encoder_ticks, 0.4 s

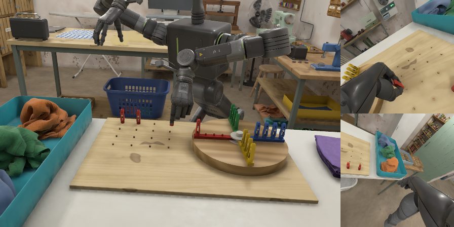R joints 136 53 -90 121 -90 90 -112, 437 -186 273, 0 0 -100, 100 0 0, 96, tips 15 -12 123, 21 106 124, 4 106 125, -13 107 122, -28 104 102. L joints 123 49 -120 118 59 -76 116, 525 233 66, 10 -13 -99, -79 -61 0, 0, tips 15 -34 124, 17 -54 126, 6 -44 71, -10 -40 63, -21 -39 57. Torso joints 189. Base. Camera 1253 773 510, -72 -55 -42, -62 78 4
3593,2653,1026,3422,1023,3072,770,96,15,-12,123,21,106,124,4,106,125,-13,107,122,-28,104,102,3444,2602,682,3393,2723,1182,3364,0,15,-34,124,17,-54,126,6,-44,71,-10,-40,63,-21,-39,57,189,0,0,2048

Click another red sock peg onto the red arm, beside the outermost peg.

3592,2653,1025,3422,1022,3071,770,96,15,-12,123,21,106,124,4,106,125,-13,107,122,-28,104,102,3559,2724,680,3379,2799,1164,3201,0,17,-48,120,19,-39,120,6,-44,66,-10,-40,59,-21,-39,54,189,0,0,2048
